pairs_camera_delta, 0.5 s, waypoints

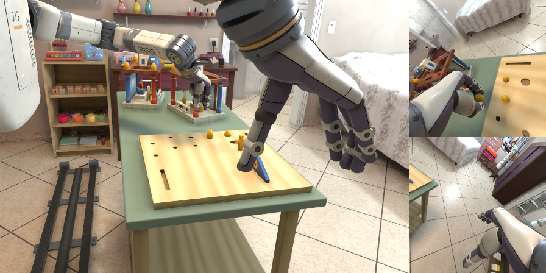R 102 24 360, -5 92 38, 96 -5 26, 96, tips 15 -12 123, 21 106 124, 4 106 125, -13 107 122, -28 104 102. L -14 -100 1094, -5 92 38, -50 31 -81, 15, tips 15 -31 125, 24 -58 126, 7 -63 125, -10 -40 62, -21 -39 56. Base. Camera 439, 5 -92 -38

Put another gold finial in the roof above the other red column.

R: position x=+0 y=+0 z=+0 | L: position x=-5 y=-122 z=+63 rotation rx=+0.0 ry=-0.1 rz=+0.1 grip=-15 thumb thumb_x=+1 thumb_y=-4 thumb_z=-1 index index_x=+0 index_y=+2 index_z=+0 middle middle_x=+0 middle_y=+2 middle_z=+0 ring ring_x=+0 ring_y=+0 ring_z=+0 little little_x=+0 little_y=+0 little_z=+0 | base forward=+0 left=+0 turn_left=+0.0
